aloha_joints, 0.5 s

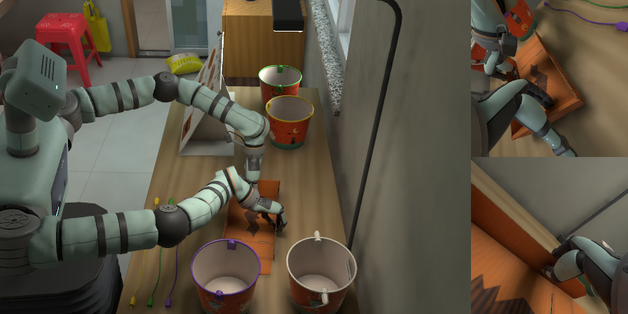R joints 96 11 -91 54 66 -85 124, 666 30 26, 21 -7 -97, 92 -32 22, 0, tips 11 35 102, 18 42 105, 1 45 104. L joints 93 48 -92 60 143 -75 -48, 612 198 33, 1 28 -96, 1 96 28, 71, tips 11 26 96, 14 -59 104, 2 -57 103. Torso joints 188. Base. Camera 466 -904 1041, 7 78 -63, 100 -9 0
[1.628, 0.832, -1.612, 1.045, 2.503, -1.308, -0.834, 0.88, 0.011, 0.026, 0.096, 0.014, -0.059, 0.104, 0.002, -0.057, 0.103, 1.669, 0.193, -1.585, 0.948, 1.147, -1.489, 2.171, 0.00, 0.011, 0.035, 0.102, 0.018, 0.042, 0.105, 0.001, 0.045, 0.104, 0.188, 0.000, 0.000, 0.000]

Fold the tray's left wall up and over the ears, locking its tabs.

[1.625, 0.809, -1.602, 1.002, 2.514, -1.356, -0.872, 0.85, 0.011, 0.026, 0.096, 0.014, -0.060, 0.103, 0.006, -0.053, 0.106, 1.657, 0.183, -1.593, 0.933, 1.138, -1.473, 2.166, 0.00, 0.017, 0.062, 0.088, 0.015, 0.019, 0.093, 0.004, 0.035, 0.099, 0.187, 0.000, 0.000, 0.000]
